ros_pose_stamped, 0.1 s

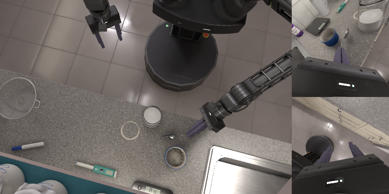R 432 -329 159, 14 11 -98, 65 -76 0, 66. L 701 80 38, 65 -46 -61, -76 -38 -52, 2. Camera 799 -90 968, -21 -5 -98, -25 97 0
right_pose: {position: {x: 0.4323, y: -0.3288, z: 0.1589}, orientation: {x: -0.935, y: -0.343, z: -0.083, w: 0.029}}
right_gripper: {position: 0.0658}
left_pose: {position: {x: 0.7012, y: 0.0804, z: 0.0379}, orientation: {x: -0.705, y: 0.554, z: -0.442, w: 0.020}}
left_gripper: {position: 0.0016}

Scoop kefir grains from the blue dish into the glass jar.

right_pose: {position: {x: 0.4323, y: -0.3290, z: 0.1589}, orientation: {x: -0.935, y: -0.343, z: -0.083, w: 0.029}}
left_pose: {position: {x: 0.7004, y: 0.0842, z: 0.0299}, orientation: {x: -0.693, y: 0.567, z: -0.444, w: 0.015}}
left_gripper: {position: 0.0000}
